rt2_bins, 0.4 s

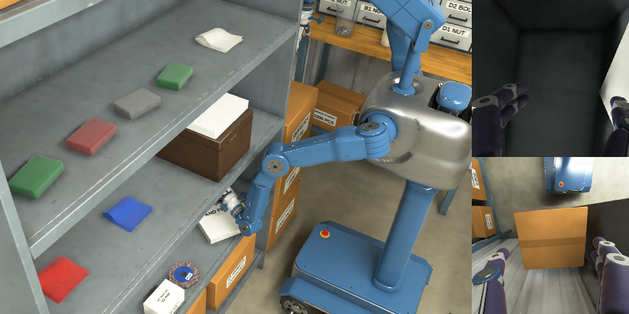R 547 -225 579, 0 0 -100, 0 100 0, 126, tips 0 -75 146, 12 74 147, -12 74 147. L 632 312 156, 93 -29 22, 21 -7 -97, 120, tips 0 96 132, 12 -41 146, -12 -41 146. Camera -98 1558 1492, 35 -69 -64, -87 -49 6

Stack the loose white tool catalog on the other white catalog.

0 128 128 128 128 128 128 0 128 128 128 128 128 128 128 128 128 128 128 128 128 128 128 8 128 130 126 128 128 128 128 128 128
